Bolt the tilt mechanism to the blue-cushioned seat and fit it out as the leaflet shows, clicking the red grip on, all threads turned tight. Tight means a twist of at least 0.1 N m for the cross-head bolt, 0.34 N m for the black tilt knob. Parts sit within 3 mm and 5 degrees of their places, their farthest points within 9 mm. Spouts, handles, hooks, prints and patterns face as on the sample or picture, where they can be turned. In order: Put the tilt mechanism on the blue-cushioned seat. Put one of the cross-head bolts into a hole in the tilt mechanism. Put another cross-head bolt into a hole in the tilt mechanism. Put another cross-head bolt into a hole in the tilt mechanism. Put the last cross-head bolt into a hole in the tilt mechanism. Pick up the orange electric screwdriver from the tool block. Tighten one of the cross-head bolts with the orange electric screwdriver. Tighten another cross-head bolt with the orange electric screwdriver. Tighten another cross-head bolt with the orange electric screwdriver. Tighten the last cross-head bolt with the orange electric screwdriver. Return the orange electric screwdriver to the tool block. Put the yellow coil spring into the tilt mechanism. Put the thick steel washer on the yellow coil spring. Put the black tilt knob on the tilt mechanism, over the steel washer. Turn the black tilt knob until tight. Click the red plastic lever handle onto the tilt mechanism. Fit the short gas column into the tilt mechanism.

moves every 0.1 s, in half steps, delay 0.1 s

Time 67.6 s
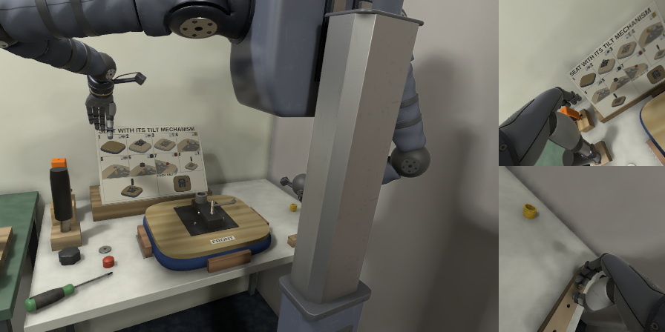C518 R569635494500600500579500561016t515531625i524562625m506563626r490540566l479539560e610550442 L395558485500600500547500412096t515512623i521394624m504394625r487393622l472396602e394490385

Rt500506500i500496501m500494500
Rt500506500i500495500m500494500
Rt500506499i500493499m500494499
Ri500493499m500499499
Rt499500499
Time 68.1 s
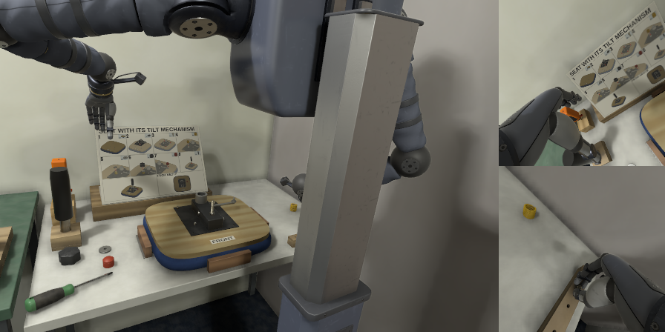C518 R569635494500600500579500561004t516537625i524555625m506557626r490540566l479539560e610550442 L395558485500600500547500412096t515512623i521394624m504394625r487393622l472396602e394490385

Rt500503499i499500500m500497499
Rt500505498m500495498r500500498l500500498
Rr500500497
Rt500505499i500499500l501500497
Ri500498499m500496499r500500497
